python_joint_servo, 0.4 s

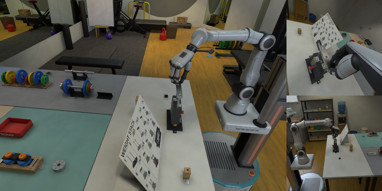R joints -11 -7 99 3 65 -53, 552 185 274, 1 1 -100, 77 64 2, 19, tips 21 45 177, 33 84 178, 8 85 178, -15 61 79, -31 59 72. Torso joints 408. Base. Camera 690 1161 807, 7 -83 -56, -99 -10 3
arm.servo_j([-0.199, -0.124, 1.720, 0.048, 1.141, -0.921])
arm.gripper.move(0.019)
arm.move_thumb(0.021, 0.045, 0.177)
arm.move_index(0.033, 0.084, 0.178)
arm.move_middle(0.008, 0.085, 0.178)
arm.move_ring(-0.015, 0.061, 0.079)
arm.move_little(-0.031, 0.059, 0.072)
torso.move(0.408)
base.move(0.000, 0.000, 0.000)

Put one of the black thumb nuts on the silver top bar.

arm.servo_j([-0.357, -0.188, 1.782, -0.382, 1.034, -0.121])
arm.gripper.move(0.004)
arm.move_thumb(0.023, 0.060, 0.172)
arm.move_index(0.032, 0.075, 0.175)
arm.move_middle(0.008, 0.077, 0.175)
arm.move_ring(-0.015, 0.062, 0.079)
